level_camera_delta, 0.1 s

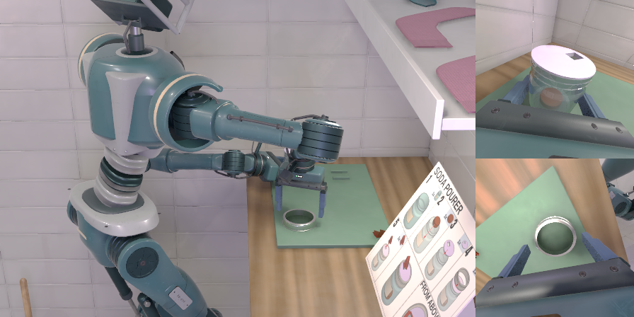R 158 906 1628, 0 100 1, -95 -1 32, 102. L 174 914 1885, 91 25 32, 33 1 -95, 84. Base. Camera 961, 0 42 91, 100 1 0

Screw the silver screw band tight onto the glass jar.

R499516501500500500497 L500500500500500500490 B500500500
